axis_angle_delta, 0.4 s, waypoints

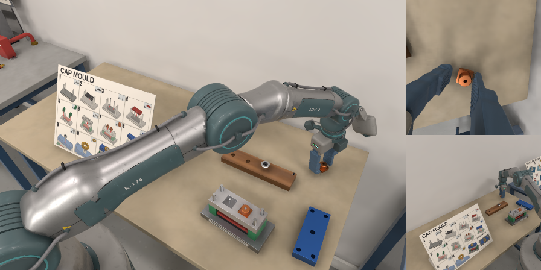R 814 -156 25, 15 -3 -99, 97 -20 15, 40. Base. Camera 138 -391 758, 45 57 -69, 75 -66 -6

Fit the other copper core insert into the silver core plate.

position: -0.3 0.0 -0.2; rotation: -0.24 -0.96 0.12 0.1
base: 0.0 0.0 0.0
